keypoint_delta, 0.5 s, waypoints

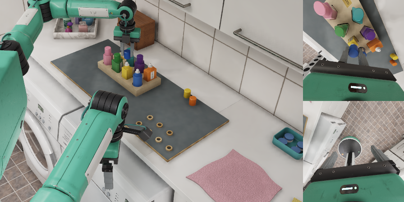R -81 796 697, 0 100 0, -3 0 -100, 110. L -78 933 1484, 0 100 0, 99 0 -11, 30. Base. Camera 1101, 2 63 78, 100 -3 0

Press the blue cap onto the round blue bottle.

R500500499500500501500500501 L548506440471500503529500497 B500500500
